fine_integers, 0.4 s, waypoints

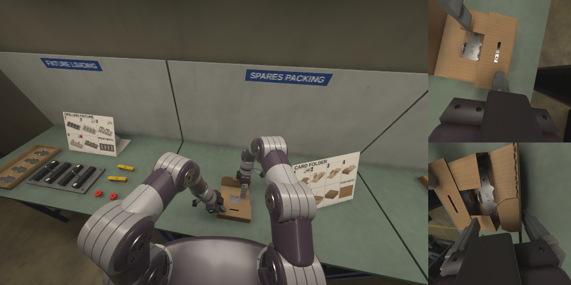R 436 -162 930, -31 5 -95, 94 -14 -31, 94. L 316 -42 935, -7 -49 -87, -99 12 1, 0. Base. Camera 25 0 1706, 72 1 -70, 1 -100 0
43576,-16226,92991,-21794,-18868,2993,9400,31596,-4244,93525,18003,-20177,4683,0,0,0,0

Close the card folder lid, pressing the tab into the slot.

38540,-15717,95099,-22769,-19668,1687,9400,31632,-4328,93145,18034,-20201,4719,26,-7,0,0
